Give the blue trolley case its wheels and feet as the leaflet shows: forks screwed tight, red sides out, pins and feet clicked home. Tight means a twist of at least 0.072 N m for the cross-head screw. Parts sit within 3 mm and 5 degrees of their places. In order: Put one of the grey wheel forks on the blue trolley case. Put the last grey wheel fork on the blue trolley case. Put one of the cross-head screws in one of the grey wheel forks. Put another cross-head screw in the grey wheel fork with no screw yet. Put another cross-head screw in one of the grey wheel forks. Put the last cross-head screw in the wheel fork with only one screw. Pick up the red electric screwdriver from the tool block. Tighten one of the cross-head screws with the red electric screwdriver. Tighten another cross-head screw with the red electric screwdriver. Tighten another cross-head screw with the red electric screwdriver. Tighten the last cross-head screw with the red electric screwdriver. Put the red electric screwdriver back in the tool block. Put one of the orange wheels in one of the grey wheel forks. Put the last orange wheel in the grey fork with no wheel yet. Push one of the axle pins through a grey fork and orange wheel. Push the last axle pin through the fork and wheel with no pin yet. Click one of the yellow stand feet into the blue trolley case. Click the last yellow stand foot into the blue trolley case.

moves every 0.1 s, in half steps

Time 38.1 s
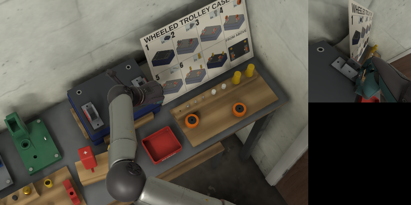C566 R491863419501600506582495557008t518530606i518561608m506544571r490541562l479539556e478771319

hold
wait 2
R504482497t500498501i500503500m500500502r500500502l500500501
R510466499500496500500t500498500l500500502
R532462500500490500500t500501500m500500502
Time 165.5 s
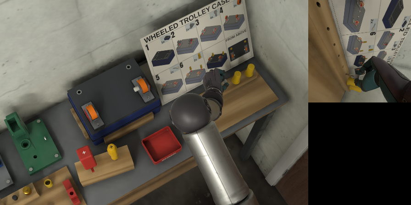C566 R558869438568563538451500587003t515533624i516559625m507544563r490541556l478541551e518759358

R475408500489502519500e555404455
R455398498484502528500m500501500r500502499l500501499e574394445
R433398497481500533500e572400437
R414404498478498538500e544420435
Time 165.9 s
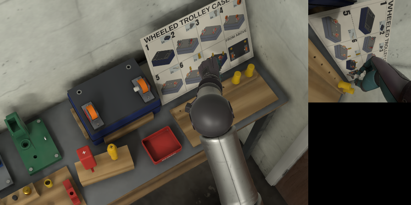C566 R550853437557576531451500587004t515533624i516559625m507545563r490543556l478542550e529741349

R400416494476498542500
R392428492474500545500
R386442486473500547500
R384454485473500549500
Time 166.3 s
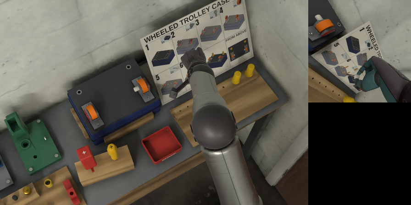C566 R530842436534592519451500587004t515533624i516559625m507545563r490543556l478542550e528733339

R382464482473500549500e502492488
R383474480472500551500e513496501
R383484475472500551500e521500512
R383496471472500551500
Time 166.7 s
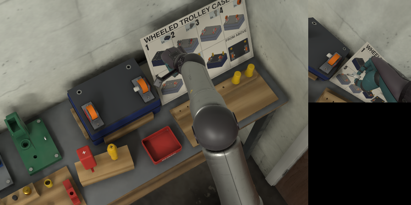C566 R508838431506600503451500587004t515533624i516559625m507545563r490543556l478542550e529732338

R382506468472500551500
R384514465474500550500
R386522461474500550500
R390530459473500547500e524530548
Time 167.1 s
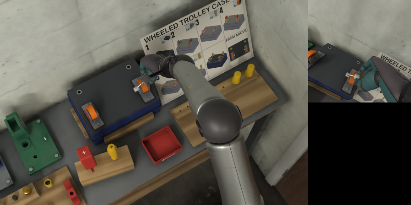C566 R486841425477596487451500587004t515533624i516559625m507545563r490543556l478542550e532735343

R391538457475500544500
R395546454476500542500
R400548453481500538500
R411550454481500533500
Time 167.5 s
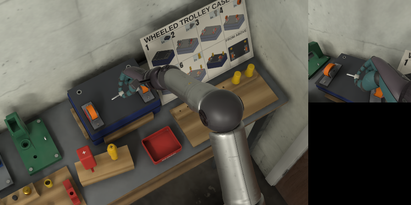C566 R467849417455585474451500587004t515533624i516559625m507545563r490543556l478542550e535742352

R429542460486500524500
R447532468490500517500
R469518478
R485508487
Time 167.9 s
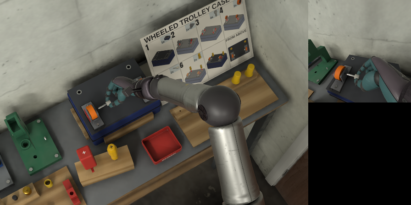C566 R457854412447579470451500587004t515533624i516559625m507545563r490543556l478542550e535748357

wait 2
R503498499
hold
R503500499499502502500
R498502499497502505500
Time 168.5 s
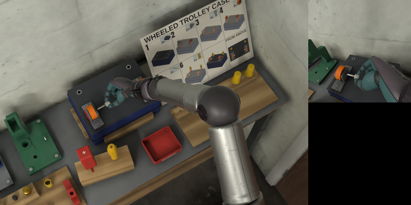C566 R457854412447579470451500587004t515533624i516559625m507545563r490543556l478542550e535749358

R495504497
R491504495499500506500
R489502491
R488500489
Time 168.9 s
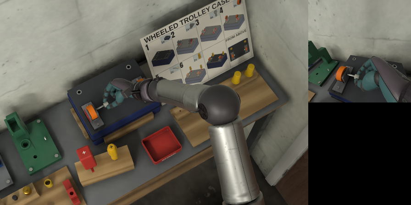C566 R455855411444577469451500587004t515533624i516559625m507545563r490543556l478542550e535750359

R490498490
hold
hold
hold
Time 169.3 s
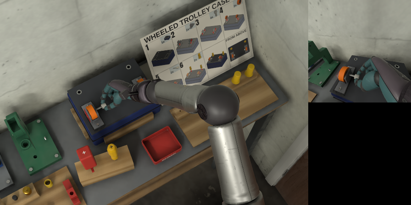C566 R453855410444577469451500587004t515533624i516559625m507545563r490543556l478542550e534750359

R492498493t501512497i501490497r500500501l501500501
R482498487t502520493i503481493m500499501l501499502e496502503
R473498483t503527489i505474488l501499501e493504501
R471498479i505473487m500500501e491504500
